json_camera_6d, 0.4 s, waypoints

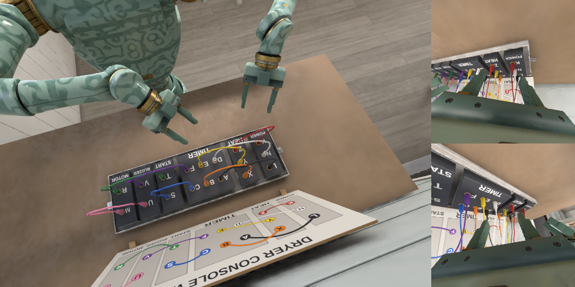R -81 -38 602, 67 50 55, 37 -87 34, 61. L 127 -116 635, -11 83 54, 97 20 -10, 70. Base. Camera 1534, -2 -37 -93
{"right": {"position": [-0.081, -0.038, 0.602], "rotation": [-0.648, 0.020, 0.761, 0.368, -0.867, 0.336], "gripper": 0.061}, "left": {"position": [0.127, -0.116, 0.635], "rotation": [0.195, -0.517, 0.834, 0.975, 0.199, -0.104], "gripper": 0.070}, "base": [0.000, 0.000, 0.000]}

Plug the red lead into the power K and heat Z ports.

{"right": {"position": [-0.205, -0.026, 0.592], "rotation": [-0.749, -0.040, 0.661, 0.346, -0.875, 0.339], "gripper": 0.085}, "left": {"position": [0.071, -0.119, 0.630], "rotation": [0.267, -0.603, 0.752, 0.956, 0.267, -0.125], "gripper": 0.084}, "base": [0.000, 0.000, 0.000]}
